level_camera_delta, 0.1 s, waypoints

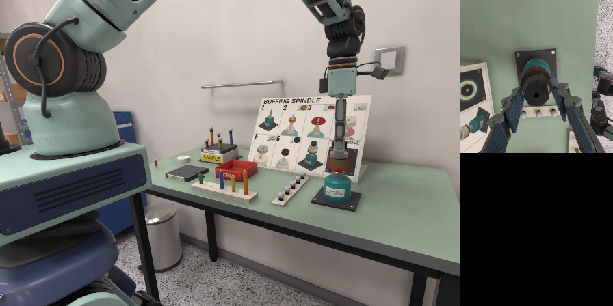R 278 162 633, 1 100 0, -40 1 -92, 46. Base. Camera 328, -2 26 96, 100 7 0

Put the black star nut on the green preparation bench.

R500500500500551500500 B500500500
